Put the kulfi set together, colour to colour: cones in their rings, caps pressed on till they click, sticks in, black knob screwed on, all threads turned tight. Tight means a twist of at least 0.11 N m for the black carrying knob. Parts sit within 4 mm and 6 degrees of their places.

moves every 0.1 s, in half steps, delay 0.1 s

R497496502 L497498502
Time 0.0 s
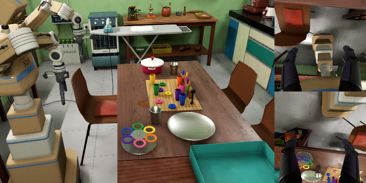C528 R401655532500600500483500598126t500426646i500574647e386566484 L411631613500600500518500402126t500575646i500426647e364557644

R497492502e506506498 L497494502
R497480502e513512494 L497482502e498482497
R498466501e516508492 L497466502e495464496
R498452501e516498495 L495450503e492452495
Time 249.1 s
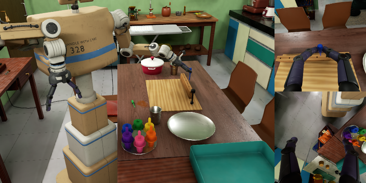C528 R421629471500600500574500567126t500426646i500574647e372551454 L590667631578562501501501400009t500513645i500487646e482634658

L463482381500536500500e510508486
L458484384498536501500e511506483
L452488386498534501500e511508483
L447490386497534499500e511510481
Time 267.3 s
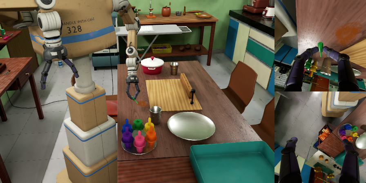C528 R421604471500600500574500567126t500426646i500574647e372525454 L491700601500586448583529548009t500514646i500489646e493595671

L504476455495468532500t500496499
L506474453495468532500
L503476453494466535500
L504476452494466535500
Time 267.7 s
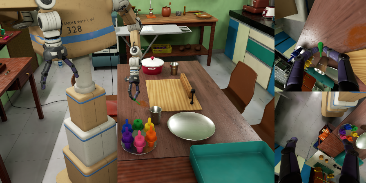C528 R421604471500600500574500567126t500426646i500574647e372525454 L492695592493583444560548564009t500515646i500489646e495596669

L504474452496466534500
L503474453496466534500
L503474453494466535500
L503474453493466533500
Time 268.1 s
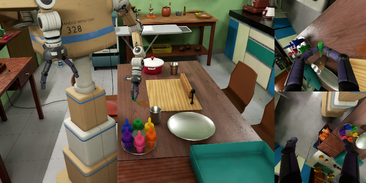C528 R421604471500600500574500567126t500426646i500574647e372525454 L493690582487578439529562573009t500515646i500489646e496598666

L506474453493466533500
L503476453495468532500
L504476452496468534500
L503474453494466535500
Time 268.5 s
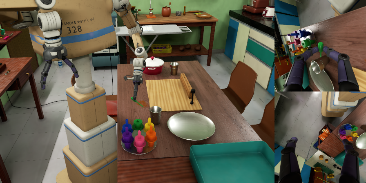C528 R421604471500600500574500567126t500426646i500574647e372525454 L494685571485572432496568573009t500515646i500489646e495602663

L504474455493466533500
L501474454493466533500
L503474453496466534500
L503474450496466534500
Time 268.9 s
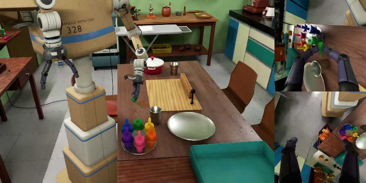C528 R421604471500600500574500567126t500426646i500574647e372525454 L495680561485566426462566566009t500515646i500489646e492606660

L503474450493466533500
L503474453493466533500
L501474454495466532500
L503474453495466532500
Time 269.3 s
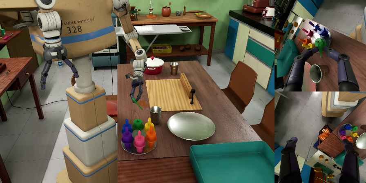C528 R421604471500600500574500567126t500426646i500574647e372525454 L496675551489559420433555550009t500515646i500489646e488610655

L503476453496466534500
L502478458496466534500
L501478461495466532500
L501480466495466532500
